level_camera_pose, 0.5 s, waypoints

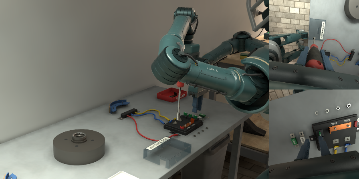R 299 582 1506, 0 100 0, -63 0 -78, 28. L 171 341 1199, 0 100 0, -69 0 73, 34. Base. Camera 652, 1 31 95, 100 -2 0
R575646626500600500437500422028 L543585550500600500431500573034 B500500500

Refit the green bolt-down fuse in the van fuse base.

R585649645500600500437500422028 L543585550500600500431500573000
